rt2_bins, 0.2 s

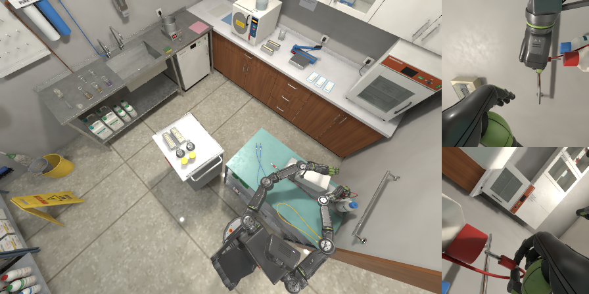R 776 -79 251, 65 -75 10, 73 66 17, 0, tips 17 36 106, 20 53 108, 7 45 63, -10 43 56, -22 42 51. L 774 142 278, 90 -26 -34, 4 84 -54, 96, tips 15 12 123, 21 -106 124, 4 -106 125, -13 -107 122, -28 -104 102. Base. Camera -116 341 1513, 24 32 -91, 81 -59 1

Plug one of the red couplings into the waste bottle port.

0 128 128 127 127 126 128 255 128 128 128 128 128 128 128 128 128 128 128 128 128 128 128 128 128 128 128 128 128 0 128 128 128 128 128 128 128 128 128 128 128 128 128 128 128 128 128 128
